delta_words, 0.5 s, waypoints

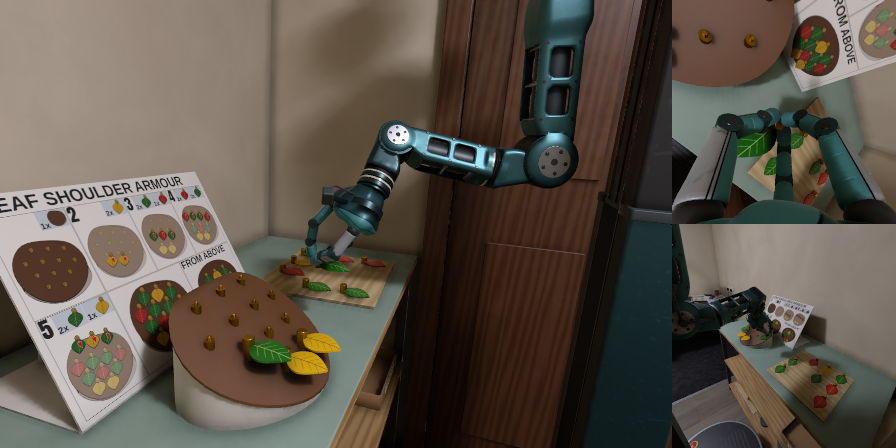R -25 214 707, -60 78 18, -14 -32 94, 7, tips 0 -14 152, 4 3 151, -14 8 152. Base. Camera 356, 1 22 98, 100 -5 0

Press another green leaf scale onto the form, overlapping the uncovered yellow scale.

R left 37 down 2 near 104 tipaway 0 close 7t500515492i486493491m520488487 B500500500
